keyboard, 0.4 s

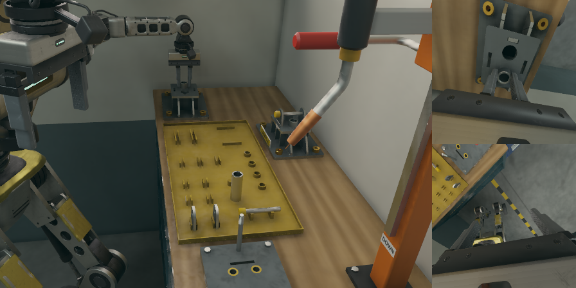R -204 258 500, 0 100 0, -27 0 -96, 110. L -92 569 1422, 0 100 0, -99 0 -14, 27. Base. Camera 653, 2 50 87, 100 -4 0

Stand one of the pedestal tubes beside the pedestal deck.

L> f1 z21
